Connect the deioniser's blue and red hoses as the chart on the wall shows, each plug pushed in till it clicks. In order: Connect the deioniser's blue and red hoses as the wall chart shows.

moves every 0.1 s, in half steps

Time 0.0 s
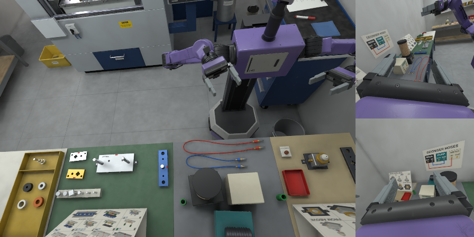C563 R529646350537507407407511464094e464699444 L635677368407507464469539587094e732706450

hold
R503500501501498497500
R514498503504494491500
R531496508507486477500
R556490517515476460500
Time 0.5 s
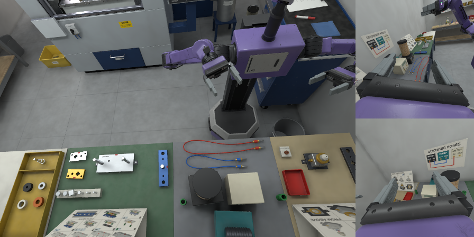C563 R531646351540507409409516461094e464698444 L635677368407507464469539587094e732706450

R580484525524466440500
R600474538535456421500
R612462550548446403500
R616448564563438387500
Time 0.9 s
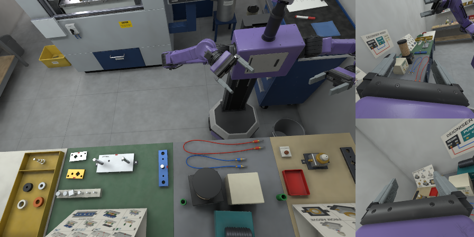C563 R546643356561501421434556450094e464696442 L635677368407507464469539587094e732706450

R612430571579430374500
R599414574597424362500
R579398568615420356500
R552390552632414350500
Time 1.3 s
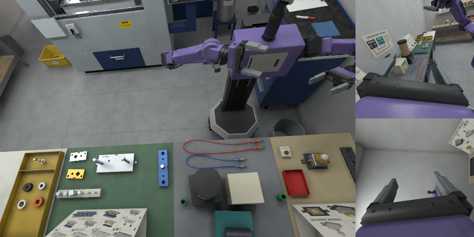C563 R563630368582479447513598482094e465691438 L635677368407507464469539587094e732706450

R527388528643412345500
R498396494655410340500
R479416459662412338500
R463448424667414337500
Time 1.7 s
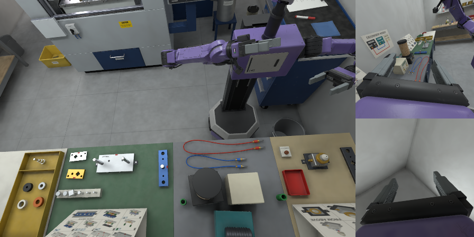C563 R565612369572447455565528570094e466684434 L635677368407507464469539587094e732706450

R455490396667422335500e515458471
R452536376665434334500e516456476
R455584372661450336500
R462626380655466340500
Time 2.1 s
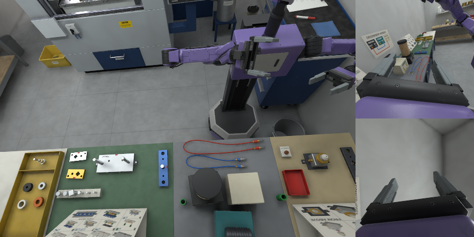C563 R558614351544450425502417556094e468678429 L635677367407507464469539587094e732705450

R470660401647484347500
R478680428639502360500e519462481
R484686460628518374500
R489682490618530392500
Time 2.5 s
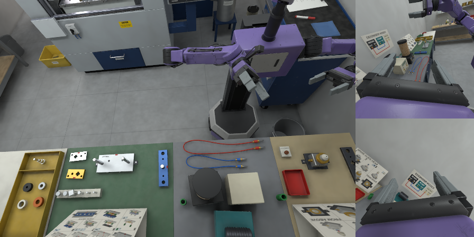C563 R554642336524497403429432485094e471672426 L635677367407507464469539587094e732706450

R492666514603538409500
R496646531589540427500
R496620538573538444500e514476491
R496594538559532458500e512478497
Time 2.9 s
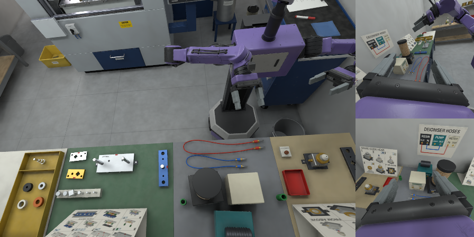C563 R553668340512541410403484480094e473668423 L635677367407507464469539587094e732706450

R496564531542524473500e509484499
R498538520525516484500
hold
hold
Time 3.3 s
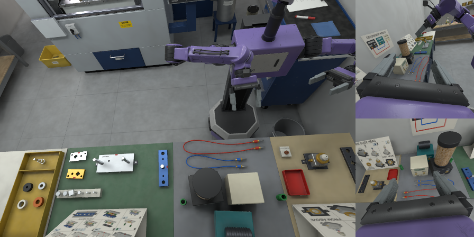C563 R553676344509557418401500490094e474667423 L635677368407507464469539587094e732706449

R500500500
hold
hold
L499478491494494506500
L497452481490488514494
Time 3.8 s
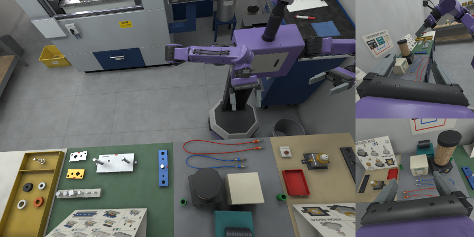C563 R553676344508557418401500490094e474666423 L635677367407506464469539587094e732706449

L497424469483482522500
L497406462480478529494
L501398457478472533500
L504400455478470533496
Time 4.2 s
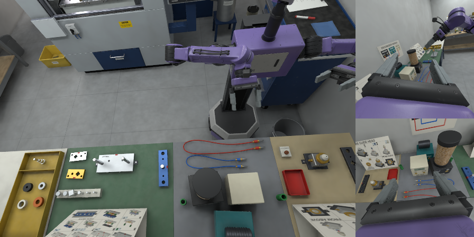C563 R553676344508557418401500490094e474666423 L634663361412489453454542578083e733701446

L507422462483474525500
L506444472488480519500
L507462481494486513500
L506468484495488510500
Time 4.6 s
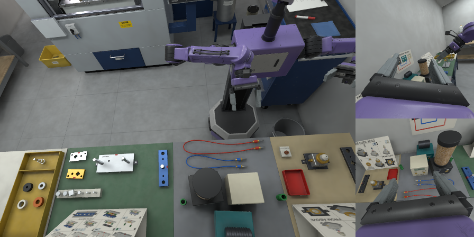C563 R553676344508557418401500490094e474666423 L635652356421475444439541568079e733696443

L503470486495490510500
L503470486495490510496
L508464479494482513500
L516450466495472518495
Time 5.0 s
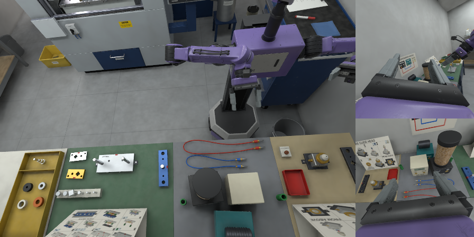C563 R553676344508557418401500490094e474666423 L636647353426468440433539562075e732693441

L523442457496462524500
L529442453501458523496
L529454453503458524500
L532464454508458523496
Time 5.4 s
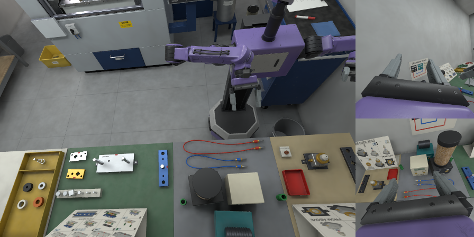C563 R553676344508557418401500490094e474666423 L640637346446459427416530545066e731685438

L533480455514458522500e486450474
L533494458520458520496e485454472
L530508462527460516500e485460472
L528522466530464514496e484464475
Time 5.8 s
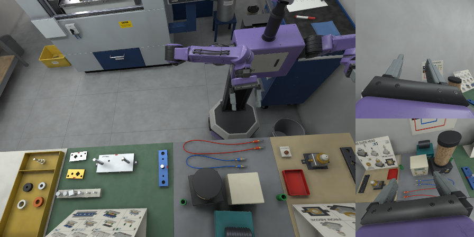C563 R553676344508557418401500490094e474666423 L645635339469462413405516526058e729677434

L525534472535468511500e483464480
L522544479537470510496e485466484
L516554485542474507500e484466486
L514560491544478505497
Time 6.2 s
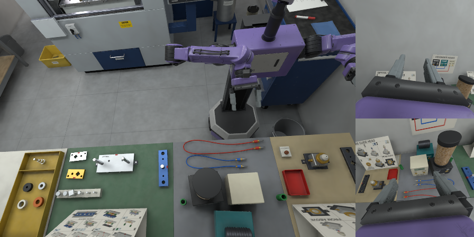C563 R553676344508557418401500490094e474666423 L649642335488480403401507511050e726671431

L508566497545482504500
L505570504547486503497e490482488
L499572510549490502500e491486486
L498574515550494501496
